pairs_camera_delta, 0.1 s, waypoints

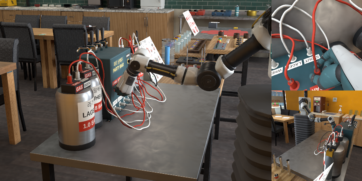R -75 -4 1651, -49 19 85, -15 94 -30, 4, tips 17 33 124, 16 60 125, 6 44 70, -10 41 62, -21 39 56. Base. Camera 630, 0 -95 -30

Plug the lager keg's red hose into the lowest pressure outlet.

position x=-1 y=+0 z=-1 rotation rx=-0.3 ry=+0.1 rz=+0.0 grip=+8 thumb thumb_x=-4 thumb_y=-7 thumb_z=+0 index index_x=-1 index_y=+4 index_z=+0 middle middle_x=+0 middle_y=-1 middle_z=+4 ring ring_x=+0 ring_y=-1 ring_z=+3 little little_x=+0 little_y=+0 little_z=+1 | base forward=+0 left=+0 turn_left=+0.1
